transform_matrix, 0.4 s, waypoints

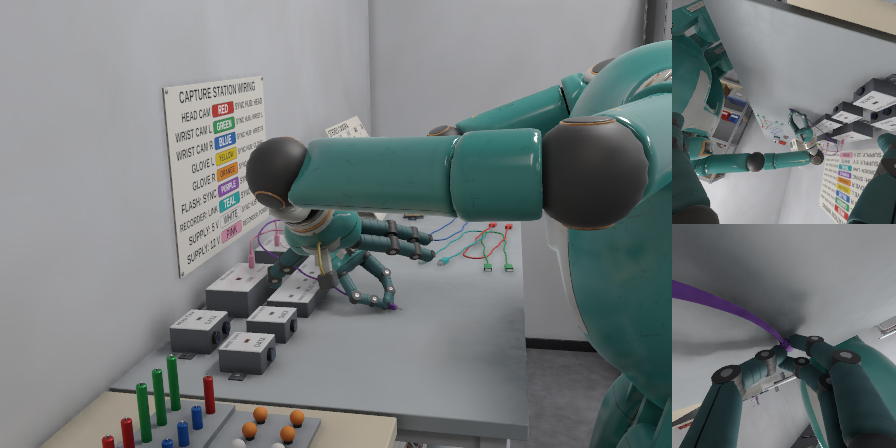R 438 -78 818, -70 24 -67, -56 -76 32, 0, tips 0 -5 143, 12 13 147, -12 -1 143. L 410 301 1000, -13 -73 -67, 97 6 -26, 126, tips 0 101 126, 12 -102 129, -12 -102 128. Base. Camera 211 1154 1275, 24 -94 -24, -97 -24 -3
right matrix: 0.429 -0.565 -0.705 0.438 -0.603 -0.760 0.242 -0.078 -0.672 0.321 -0.667 0.818; gripper: 0.000; thumb: 0.000 -0.005 0.143; index: 0.012 0.013 0.147; middle: -0.012 -0.001 0.143
left matrix: -0.225 0.965 -0.134 0.410 0.677 0.056 -0.733 0.301 -0.700 -0.256 -0.666 1.000; gripper: 0.126; thumb: 0.000 0.101 0.126; index: 0.012 -0.102 0.129; middle: -0.012 -0.102 0.128
base: 0.000 0.000 0.000

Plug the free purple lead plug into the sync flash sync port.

right matrix: 0.439 -0.570 -0.694 0.438 -0.606 -0.759 0.240 -0.080 -0.663 0.315 -0.679 0.833; thumb: 0.000 0.017 0.130; index: 0.012 -0.014 0.134; middle: -0.012 -0.014 0.135
left matrix: -0.225 0.965 -0.134 0.411 0.678 0.056 -0.733 0.301 -0.700 -0.256 -0.667 1.000; thumb: 0.000 0.103 0.125
